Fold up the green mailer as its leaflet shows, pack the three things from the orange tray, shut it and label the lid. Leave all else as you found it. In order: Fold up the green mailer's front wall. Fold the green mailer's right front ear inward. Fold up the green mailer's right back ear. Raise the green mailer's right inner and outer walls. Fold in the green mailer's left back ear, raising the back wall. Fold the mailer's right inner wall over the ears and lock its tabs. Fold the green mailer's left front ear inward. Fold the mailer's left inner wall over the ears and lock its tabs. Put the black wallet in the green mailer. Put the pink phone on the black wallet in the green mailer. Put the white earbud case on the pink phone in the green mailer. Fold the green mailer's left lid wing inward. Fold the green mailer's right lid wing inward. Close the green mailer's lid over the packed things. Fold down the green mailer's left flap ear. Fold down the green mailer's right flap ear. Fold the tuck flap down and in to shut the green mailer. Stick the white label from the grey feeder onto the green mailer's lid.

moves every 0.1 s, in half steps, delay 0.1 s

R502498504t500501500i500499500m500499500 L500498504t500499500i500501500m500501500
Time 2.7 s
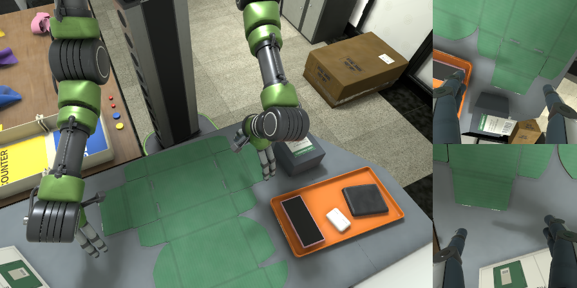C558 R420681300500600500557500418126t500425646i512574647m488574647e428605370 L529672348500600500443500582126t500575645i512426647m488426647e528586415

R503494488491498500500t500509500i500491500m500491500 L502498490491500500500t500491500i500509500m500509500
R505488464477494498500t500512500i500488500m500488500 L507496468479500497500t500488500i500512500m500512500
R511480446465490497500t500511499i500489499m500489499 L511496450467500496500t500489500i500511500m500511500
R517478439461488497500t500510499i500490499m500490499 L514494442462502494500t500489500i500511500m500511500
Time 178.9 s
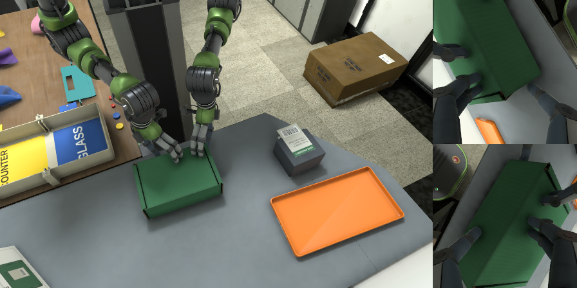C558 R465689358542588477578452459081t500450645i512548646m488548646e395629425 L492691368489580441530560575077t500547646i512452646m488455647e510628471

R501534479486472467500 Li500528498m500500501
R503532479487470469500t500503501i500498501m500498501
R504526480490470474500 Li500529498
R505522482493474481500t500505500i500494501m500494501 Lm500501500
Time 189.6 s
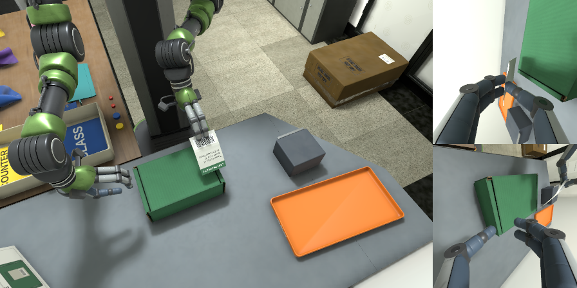C558 R441668323564574521571433523030t500476646i512523646m488523646e401616401 L487662356537539416484592536000t500507644i512494646m488494646e494629477

R508500503 L381514442501502502500
R544506508 L415524461t500491496i500510495m500510495
R584516513 L448534481
R613520518 L479538499
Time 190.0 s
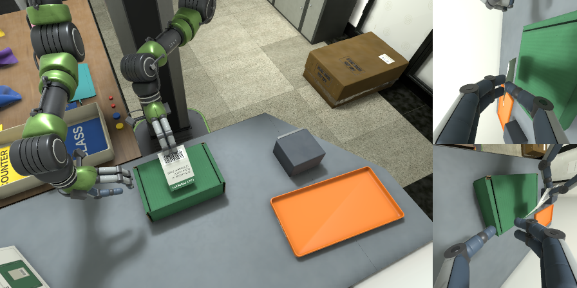C558 R444669323564574521570433523030t500476646i512523646m488523646e403615400 L468665347537540416484592537000t500507644i512494646m488495646e487627465

R621522521 L493538508501502502500
R613520527 L496540515504502503500
R599520530 L495544518508502503500
R584518531 L492546520512500506500
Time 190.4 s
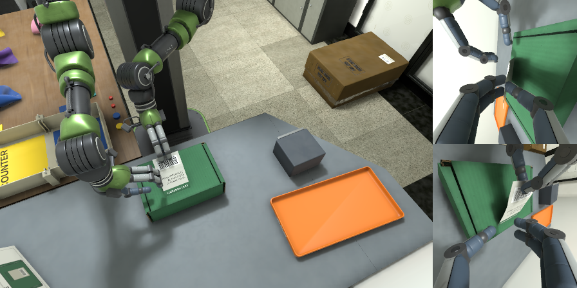C558 R464673327563574521571433523030t500476646i512523646m488523646e411613400 L466672347536541416483591538000t500507644i512495646m488495646e487627465

R570522530 L491544518514500506500
R549528523 L494530514
R529538515
R512546507
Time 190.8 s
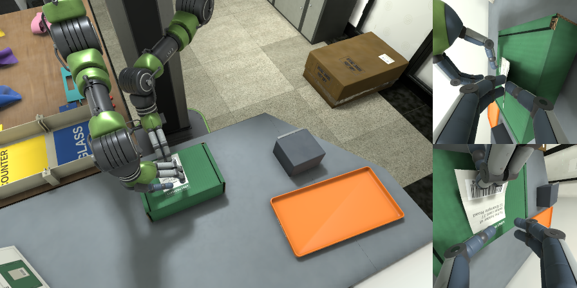C558 R475678331563574521571433523030t500476646i512523646m488523646e415613401 L465679350535548419481588544000t500507644i512495646m488495646e487627465

R504548505 Lt500493497i500507497m500507497
R500538504 Lt500498499i500502499m500503499
Rt500490503 Lt500501500i500499500m500499500
Rt500484505 Lt500502500i500498500m500498500
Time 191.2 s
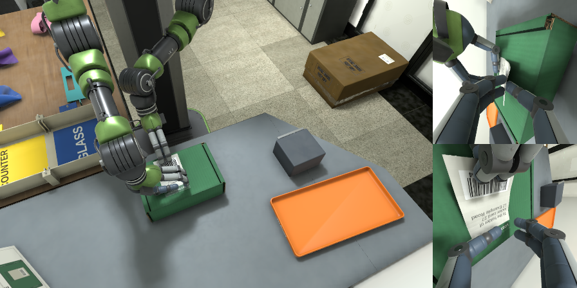C558 R476683331564574520571433524017t500489641i512523646m488523646e416611399 L465679350535548419481588544000t500508645i512494646m488494646e487627464

R506518508t500480506 Lt500503500i500496500m500496500
Rt500477507 Lt500504500i500495500m500495500
Rt500474507 Lt500508500i500492500m500492500
Rt500472507 Lt500508500
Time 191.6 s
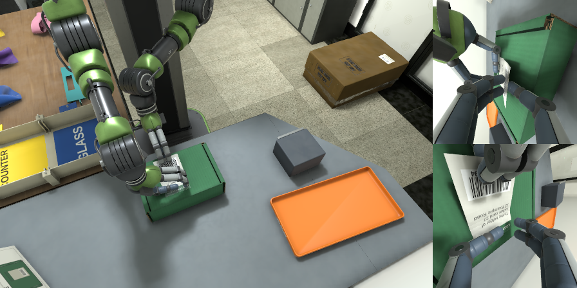C558 R476683331563575520571433524017t500489640i512523646m488523646e416611399 L465679350535548419481588544005t500512645i512490646m488490646e487627464

Rt500469508 Lt500507500
Rt500467508 Lt500504500i500498501
Rt500465507
Rt500464506 L498500510
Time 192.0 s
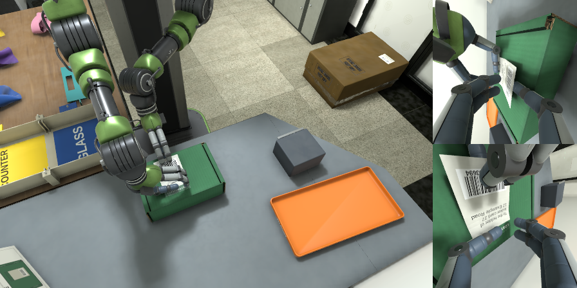C558 R476682331563575520571434524020t500486642i512523646m488523646e416611399 L465679350535548419481588544018t500520645i512485646m488485646e487627464

Rt500463506 L494502516m500499500
Rt500462505 L492502524t500499500
Rt500461505 L490502529
Rt500460505 L486498536
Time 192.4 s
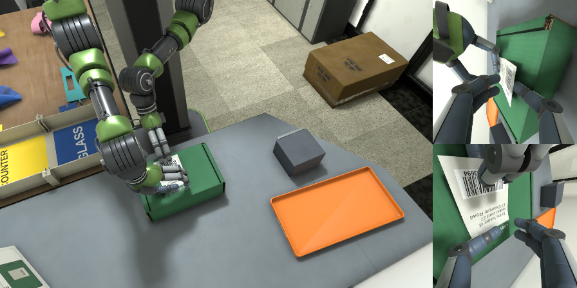C558 R476682331563575520571434524021t500485642i512523646m488523646e416611399 L465679351535547419481588543019t500520646i512484647m488484646e487627465

Rt500459504 L484496541t500498499
Rt500458504 L482492546t500498498
L483490544t500497497
L489492532t500497498
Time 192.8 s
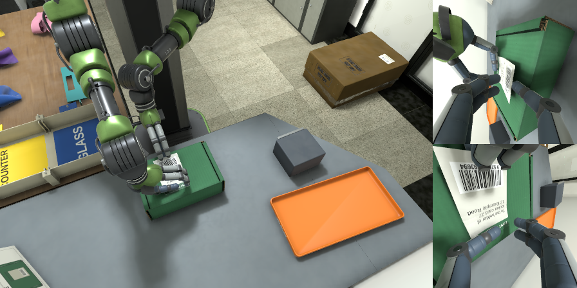C558 R477681331563575520571434524023t500483643i512523646m488523646e417611399 L462679357535548419481588544018t500519646i512484647m488484646e488628470

Lt500499500
hold
hold
L500502496
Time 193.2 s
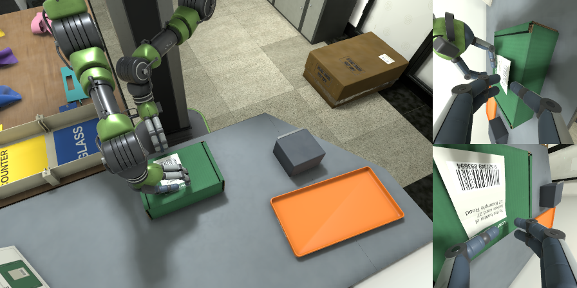C558 R477681331563575520571433524024t500482643i512523646m488523646e417611399 L461678360535548419481588544016t500518645i512484647m488484646e488628471

hold
hold
hold
L501502493
L502504490
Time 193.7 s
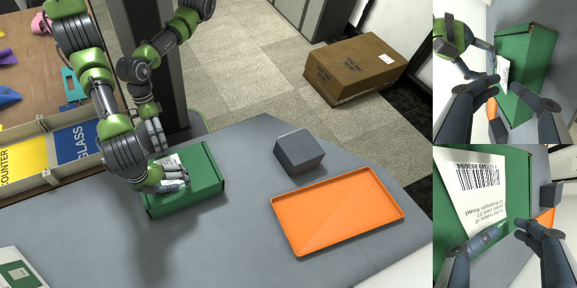C558 R477681331563575520571433524024t500482643i512523646m488523646e417611399 L461678360535548419481588544016t500518645i512484647m488484646e488628470

L502504490
hold
hold
hold
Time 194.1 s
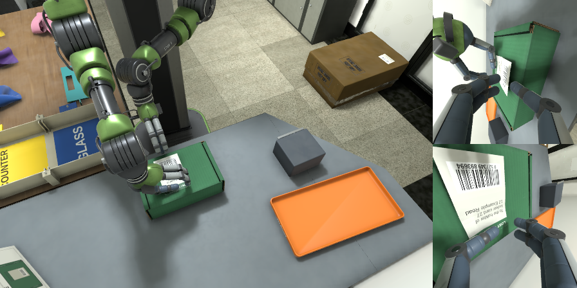C558 R477681331563575520571433524024t500482643i512523646m488523646e417611399 L461678359535548419481588544016t500518645i512484647m488484646e488628470

R495514504 L529492519509510505500
R495498504 L559482540519522507500
R495482504502502499500 L585476557523528507500
R492472511 L595472558523530507500
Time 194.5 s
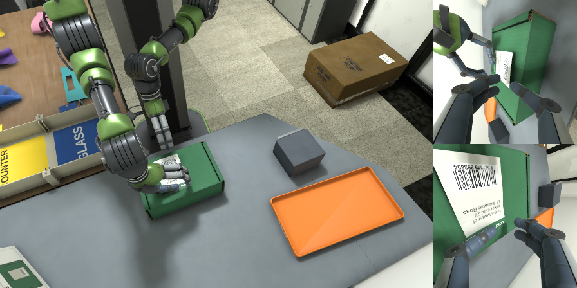C558 R478679331564574520571433524033t500473645i512523646m488523646e416612400 L469676364526555421483583553016t500518645i512484647m488484646e493629477

R476478547t500471501 L607470551520530506500
R464492582t500479500 L618468538520532504500t500504500i500495500m500495500
R466514581t500489500 L629468529516532501500t500512500i500488500m500488500
R479534552t500496501 L636468523515530499500t500511500
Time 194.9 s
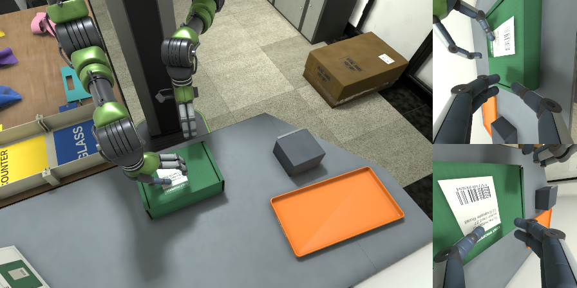C558 R474676339564575519571433524050t500456647i512523646m488523646e411619410 L489671371509565425492576565025t500522645i512480647m488479646e497630487

R492548524t500500501 L640470519515530499500
R497558512t500501501 L636474514515528499500
R503552510t500498501 L599482508511520499500
R503538512t500492502
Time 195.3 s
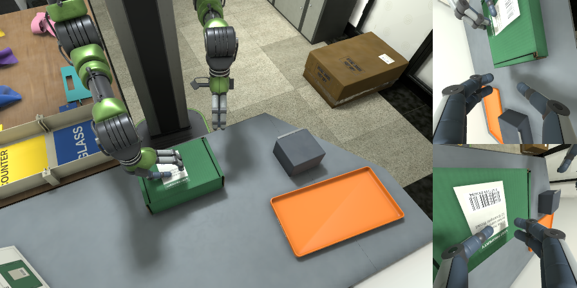C558 R472679341563575519571434524031t500475645i512523646m488523646e411619411 L508666374497571429502571571039t500529645i512473647m488472646e496629485

R506516513
R506496513
R506482513t500483504
R502474517t500484504
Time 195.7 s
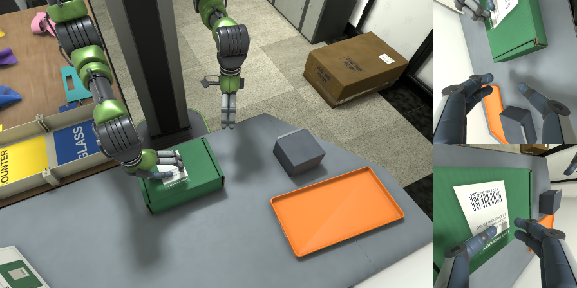C558 R473679341563575519571434523032t500474646i512523646m488523646e411620412 L512666374496572431504570572040t500529645i512472647m488472646e497630483

R486478545
R470486568t500493501
R472508562t500499500
R483526537t500506498
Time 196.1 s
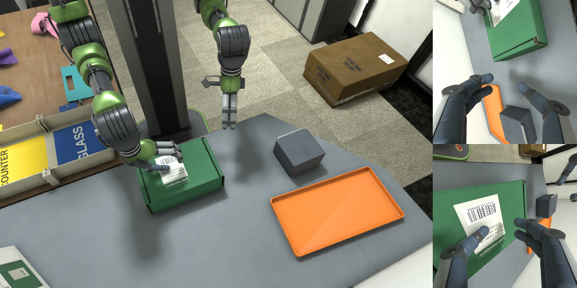C558 R470677350564575520571433523042t500464648i512523646m488523646e407624420 L513666374496572430504570572040t500529645i512472647m488472646e497630484

R494540514t500509498
R498546505t500508498 L502502499
R502536504t500503499
R502522504t500496501
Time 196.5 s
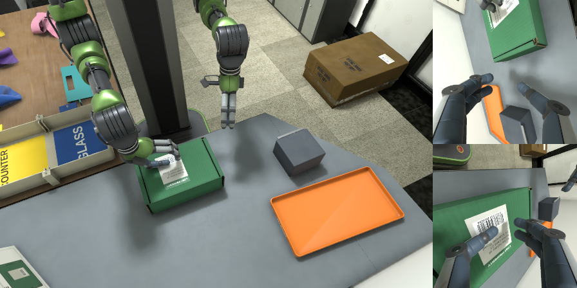C558 R468682351564574520571433523022t500484642i512523646m488523646e406624421 L512666374496572430504570572040t500529645i512472647m488472646e497629483

R503502505t500490503
R503484505t500487505
R503468505t500486505
R497458504t500487504
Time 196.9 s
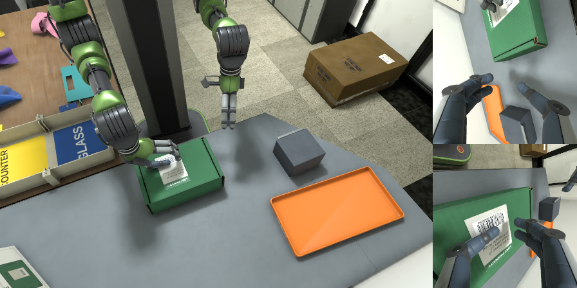C558 R469680351564574520571433523028t500478645i512523646m488523646e406624421 L513666374496572430504570572040t500529645i512472647m488472646e497630483

R480448494t500491502
R456444483502502499500t500501500
R429448468501508497500t500505499
R408458453501512497500t500500498i500505500m500505500
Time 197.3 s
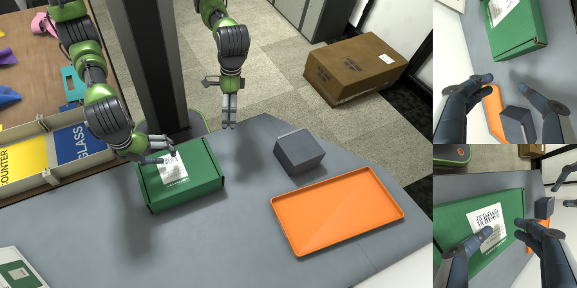C558 R463671349564574519571433522033t500473647i512523646m488523646e405624420 L513666374496572430504570572040t500529645i512472647m488472646e497630483

R395466444501516497500t500498499
R389470440501518497500i500504500
R387472441501520497500
R392474446501518497500
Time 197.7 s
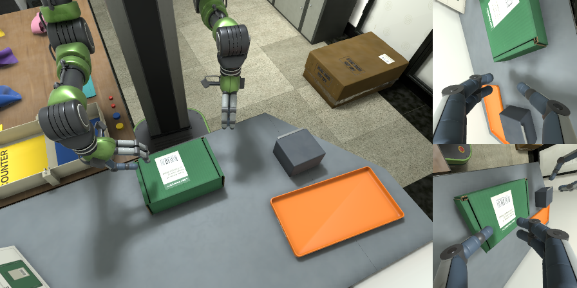C558 R445666338568573513571431514040t500471645i512528646m488527646e400624417 L512666374496572430504570572040t500529645i512472647m488472646e497629483

R424480461501512497500
R460488482
hold
R498500501
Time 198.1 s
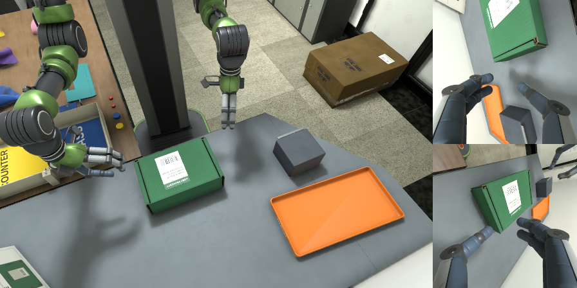C558 R435663333569572510571430510040t500471645i512528646m488528646e397623414 L512666374496572430504570572040t500529645i512472647m488472646e497629483

hold
hold
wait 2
L498498505
L499496507
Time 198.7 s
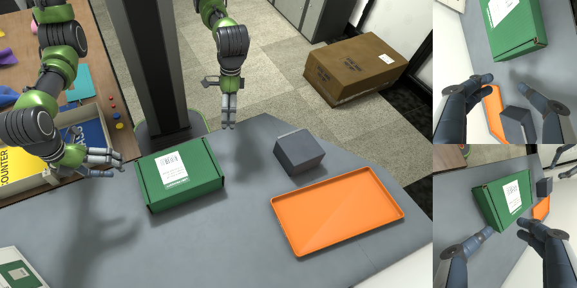C558 R435663333569572510571430510040t500471645i512528646m488528646e397623414 L512666374496572430504570572040t500529645i512472647m488472646e496629484

hold
hold
hold
R533506526498494501500
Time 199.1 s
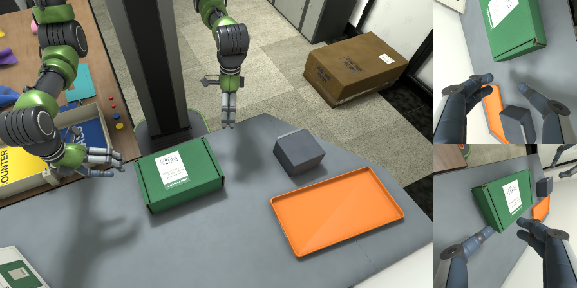C558 R435663333569572510571430510040t500471645i512528646m488528646e397623414 L512666375496572430504570572040t500529645i512472647m488472646e496629484

R565514551499488503500
R590520572499482503500
R597522576499482503500
R598524575499482503500
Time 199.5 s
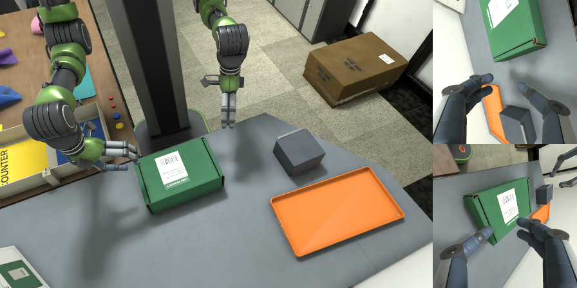C558 R448666343567573515571432516040t500471645i512528646m488528646e400624420 L512666375496572430504570572040t500529645i512472647m488472646e496629484

R599528572499484503500
R598538564499488503500
R592546553499492503500
R568550536
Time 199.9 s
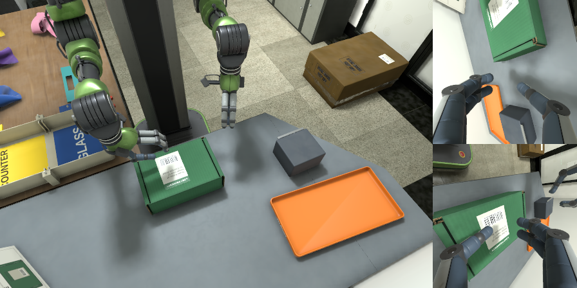C558 R465673354564574520571433522040t500471645i512528646m488528646e404625424 L512666375496572430504570572040t500529645i512472647m488472646e496629484

R539548521
R515546508
R504542503499500498500
R499532503
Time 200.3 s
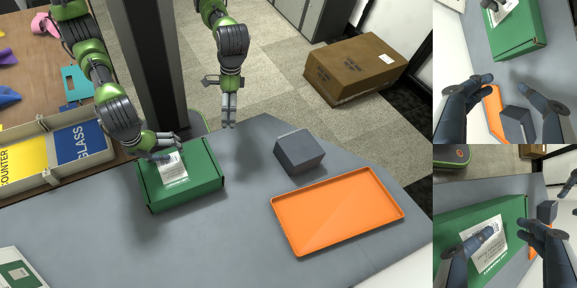C558 R470680356564575520571433523034t500477644i512528646m488528646e405625424 L512666375496572430504570572040t500529645i512472647m488472646e496629484

R500520504t500493502
R503500505t500489503
R504480505t500485504
R503464505t500484504
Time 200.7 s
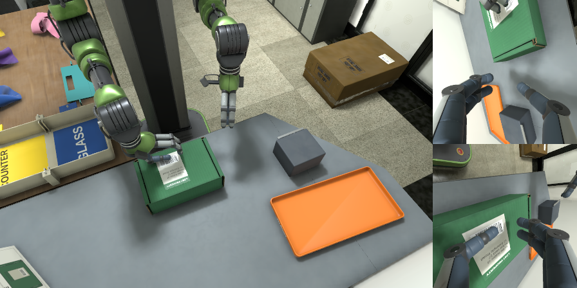C558 R470680356564575520571433523034t500477644i512528646m488528646e405625424 L512666374496572430504570572040t500529645i512472647m488472646e496629484

R496452502t500485503
R477442493
R454440482501502497500t500502500 L497498504
R426448467501506497500t500506499
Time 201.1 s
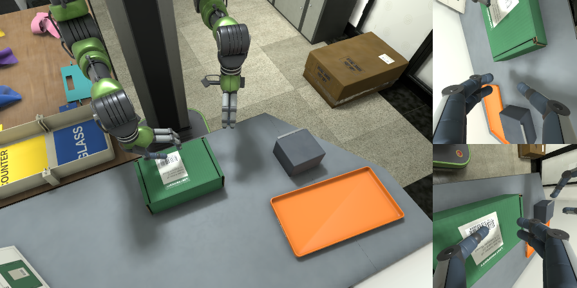C558 R467671355564574520571433523047t500464647i512528646m488528646e404625424 L513666375496572430504570572040t500529645i512472647m488472646e496630484

R409460455501512497500t500507499
R396470446501516497500
R391474440501518497500
R386476439501520497500
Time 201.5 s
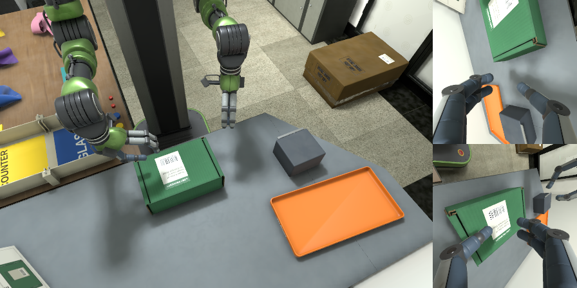C558 R451666346567573515571432516040t500471646i512528646m488528646e400625422 L512666374496572430504570572040t500529645i512472647m488472646e496629484

R393476443501518497500
R424484461501514497500
R460490482
hold
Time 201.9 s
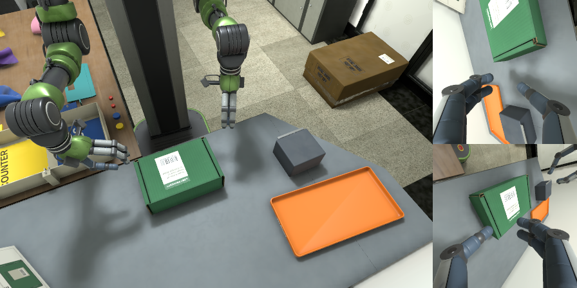C558 R436663338569572509571430509040t500471646i512528646m488528646e397624418 L512666374496572430504570572040t500529645i512472647m488472646e496629484

hold
hold
hold
hold
